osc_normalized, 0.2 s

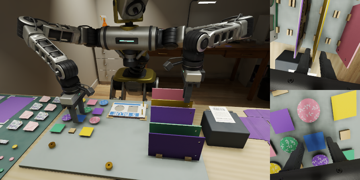R 431 -150 33, 0 0 -100, 100 4 0, 52. L 374 285 126, 0 0 -100, -100 -4 0, 22. Base. Camera 896 184 445, -85 -16 -49, -17 98 -2

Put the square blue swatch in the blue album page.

[0.000, -0.001, -0.020, 0.000, 0.000, 0.000, 0.06, -0.004, 0.005, -0.090, 0.000, 0.000, 0.000, 0.60, 0.000, 0.000, 0.000]
